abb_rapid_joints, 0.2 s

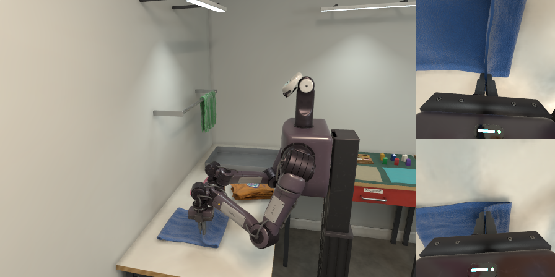R joints 18 9 -32 94 48 -115 -107, 478 -128 872, -4 1 -100, -100 -1 4, 3. L joints 18 8 -33 94 47 -115 -105, 476 118 871, -4 -1 -100, -100 -1 4, 3. Torso joints 776. Base. Camera 104 1264 1713, 26 -91 -31, -96 -27 -4
T_ROB_R: MoveAbsJ [18.3,8.9,-32.4,94.2,48.4,-114.8,-107.4], vmax, fine, tool0;
T_ROB_R: g_MoveTo 2.9;
T_ROB_L: MoveAbsJ [18.4,8.0,-33.0,93.9,47.3,-114.8,-104.6], vmax, fine, tool0;
T_ROB_L: g_MoveTo 3.1;
Set_torso [775.8];
Set_base [0.0,0.0,0.0];

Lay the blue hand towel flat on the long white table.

T_ROB_R: MoveAbsJ [21.8,4.9,-29.4,84.6,46.5,-113.3,-109.2], vmax, fine, tool0;
T_ROB_R: g_MoveTo 0.0;
T_ROB_L: MoveAbsJ [21.7,4.1,-30.0,84.6,45.4,-113.3,-106.8], vmax, fine, tool0;
T_ROB_L: g_MoveTo 0.3;
Set_base [-0.1,-0.1,0.0];
